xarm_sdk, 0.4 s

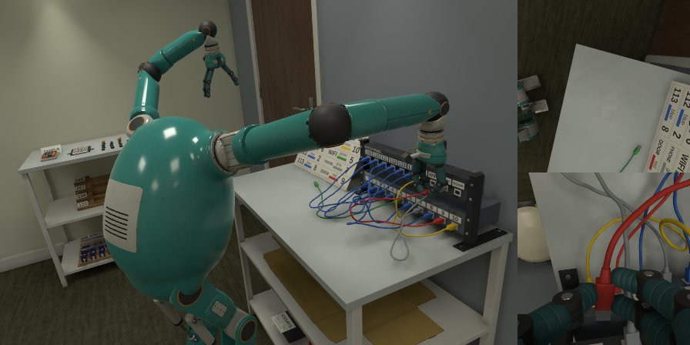R 328 -666 979, 12 2 -99, 52 85 8, 7, tips 0 -12 145, 12 13 147, -12 12 146. L 457 206 1234, 18 5 -98, 95 -27 15, 126, tips 0 75 145, 12 -74 147, -12 -74 147. Base. Camera -629 -912 1413, 70 62 -35, 63 -77 -11
right.set_servo_cartesian([327.6, -665.6, 978.5, 175.4, 5.4, 148.4])
right.set_gripper_position(50)
right.move_thumb(0.0, -12.0, 144.8)
right.move_index(11.5, 13.1, 146.7)
right.move_middle(-11.5, 11.8, 146.5)
left.set_servo_cartesian([456.7, 206.1, 1234.5, 171.1, -5.6, 74.7])
left.set_gripper_position(850)
left.move_thumb(0.0, 75.1, 145.4)
left.move_index(11.5, -74.0, 146.6)
left.move_middle(-11.5, -74.0, 146.6)
base.move(0.0, 0.0, 0.0)

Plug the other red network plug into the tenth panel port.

right.set_servo_cartesian([352.2, -696.8, 963.6, 175.6, 5.9, 155.3])
right.set_gripper_position(0)
right.move_thumb(0.0, 11.2, 132.7)
right.move_index(11.5, -6.3, 137.6)
right.move_middle(-11.5, -7.3, 138.1)
left.set_servo_cartesian([456.8, 206.1, 1234.2, 171.1, -5.6, 74.7])
base.move(0.1, -0.1, 0.0)
